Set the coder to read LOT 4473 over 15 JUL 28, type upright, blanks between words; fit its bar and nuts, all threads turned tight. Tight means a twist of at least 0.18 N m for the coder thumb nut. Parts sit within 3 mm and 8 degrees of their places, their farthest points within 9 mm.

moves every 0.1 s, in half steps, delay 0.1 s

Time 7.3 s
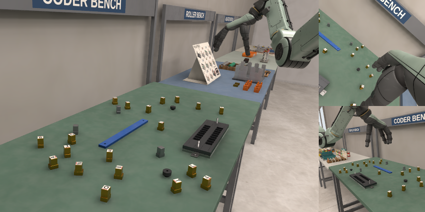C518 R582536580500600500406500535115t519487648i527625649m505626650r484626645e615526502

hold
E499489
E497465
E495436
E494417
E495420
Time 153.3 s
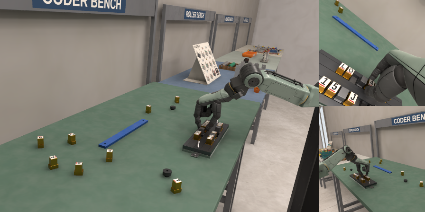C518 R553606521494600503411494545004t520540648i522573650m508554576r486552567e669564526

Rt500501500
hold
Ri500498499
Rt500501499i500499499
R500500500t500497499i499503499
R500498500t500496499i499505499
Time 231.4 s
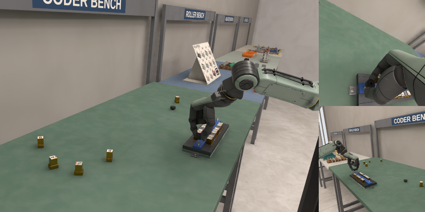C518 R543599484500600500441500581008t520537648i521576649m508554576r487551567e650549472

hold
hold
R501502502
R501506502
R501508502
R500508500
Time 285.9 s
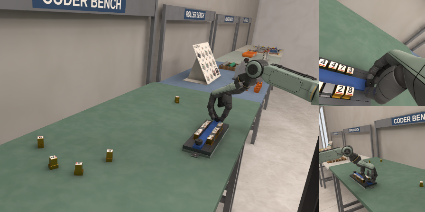C518 R572604548500600500432500573017t519538648i531574650m508575650r486552568e657549469

R502502499501550497500
R504502498501552497500t504506499i499497499
R504502500499556498500t505505499i499498499m500494498
R504502500499558498500t506504499m499494498
R501502497499562498500m499496498
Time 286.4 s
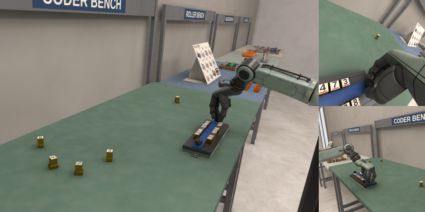C518 R572604548500600500476500597018t518538648i531575650m508574650r486552568e656549471

R497502499499566498500m500497499r500499501
R497502499499566498500t504506499i499495499
R500502500499566498500t501507499m500497499
R502502499499566498500t501506499r500500499
R502502499499566498500
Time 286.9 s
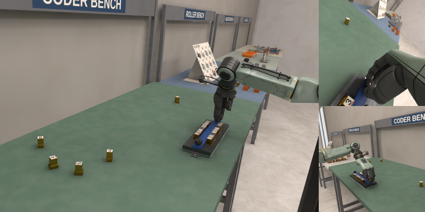C518 R572604548499600500537500593018t519537648i531575650m508574650r486551568e643549478

R498500501499566498500m500497499
R496500502497562499500t503505499i499497499m500498499
R499500503497538499500t502502500i500499500m500501500
Rt501500500i500501500
R502500499t500499500m500501500
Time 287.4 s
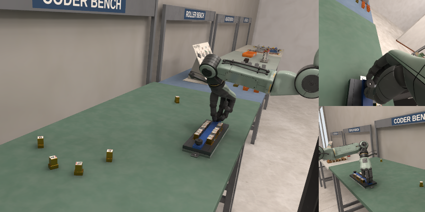C518 R572604548500600500576500565019t519536649i531575650m508573649r486551567e628545485

R502500499500500500500t500499500i500502500m500501500
Rt500499500m500502500
Rt500497500i500503500m500504500
Rt500495500i500505500m500507501r500499504
Rr500499506
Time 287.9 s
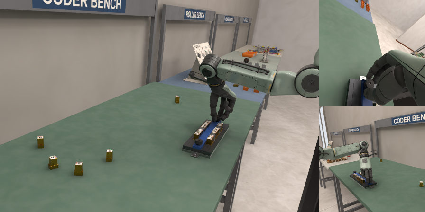C518 R572604548500600500576500565025t519533649i531578650m508577649r486551567e628545486

Rt500498500r501499506
Rm500501500r501499507
Rr500499506
R498500501500494500500r500499505
R500500500500468500500
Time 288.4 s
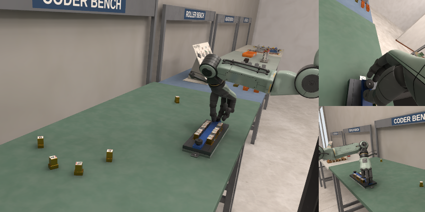C518 R572604548500600500576500565032t519530649i531582650m508581650r486549578e628545486

R501500497500438500500
R503500497500424500500
R504498498501424502500
R502500499501424502500
R500500500501426502500
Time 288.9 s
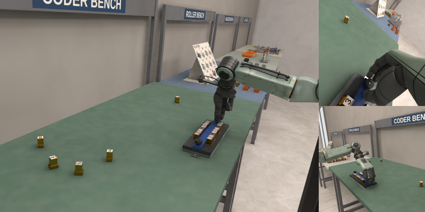C518 R572604548501600499525501597032t519530649i531582650m508581650r487549580e642548478

R501500502501430502500
R502500499501436502500
R502500499501440502500
R502498499501444502500
R501498502501448502500
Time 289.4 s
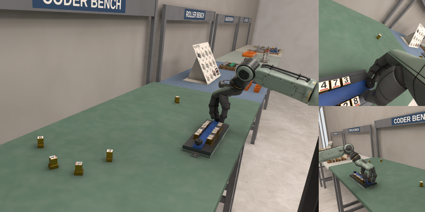C518 R572604548501600499463501593032t519530649i531582650m508581650r487549580e655549471

R501500502501450502500
R501500502501450502500
R501500502501450502500
R500500500500450500500
R502500499500450500500
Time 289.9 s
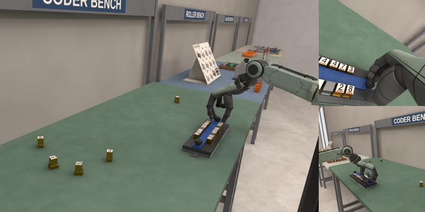C518 R572604548500600500424500565032t519530649i531582650m508581650r487549580e657549469

R503500501500450500500
R501500502500448500500
R501500502500442500500
R503502501500438500500
R501500502499434498500
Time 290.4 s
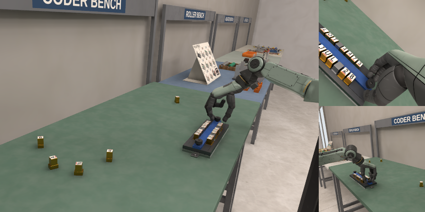C518 R572604548500600501402500518032t519530649i531582650m508581650r487549580e652549475

R499500503497428499500
R499500503497424499500
R501500502499422498500
R500500500499422498500
R500500500499424498500
